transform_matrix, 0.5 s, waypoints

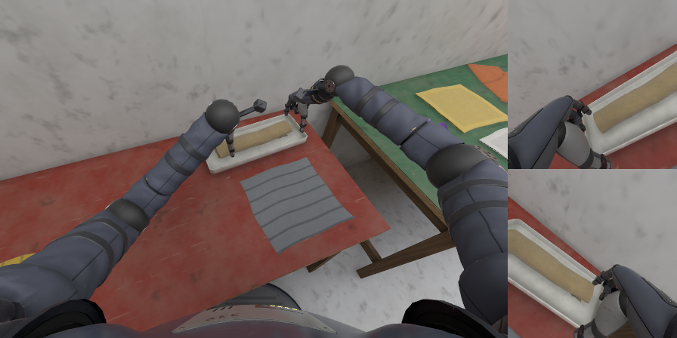R 683 -139 923, -4 6 -100, 88 47 0, 57, tips 15 -4 124, 15 93 127, 6 44 74, -10 40 66, -22 40 59. L 575 91 922, 3 -6 -100, -89 -46 0, 57, tips 15 2 125, 15 -97 126, 6 -44 75, -10 -40 66, -22 -40 59. Base. Head 0 54. Camera 123 0 1407, 58 0 -81, 0 -100 0
right matrix: -0.465 0.885 -0.036 0.683 0.882 0.466 0.064 -0.139 0.073 -0.002 -0.997 0.923; gripper: 0.057; thumb: 0.015 -0.004 0.124; index: 0.015 0.093 0.127; middle: 0.006 0.044 0.074; ring: -0.010 0.040 0.066; little: -0.022 0.040 0.059
left matrix: 0.461 -0.887 0.030 0.575 -0.885 -0.462 -0.058 0.091 0.065 0.000 -0.998 0.922; gripper: 0.057; thumb: 0.015 0.002 0.125; index: 0.015 -0.097 0.126; middle: 0.006 -0.044 0.075; ring: -0.010 -0.040 0.066; little: -0.022 -0.040 0.059
base: 0.000 0.000 0.000
head: 0.001 0.948

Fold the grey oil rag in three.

right matrix: -0.449 0.894 -0.016 0.632 0.893 0.449 0.042 -0.166 0.045 0.004 -0.999 0.905; gripper: 0.030; thumb: 0.015 0.014 0.124; index: 0.015 0.080 0.125; little: -0.022 0.040 0.058
left matrix: 0.420 -0.907 0.020 0.526 -0.907 -0.420 -0.033 0.061 0.038 -0.004 -0.999 0.904; gripper: 0.030; thumb: 0.015 -0.015 0.125; index: 0.015 -0.078 0.126
head: -0.001 0.948
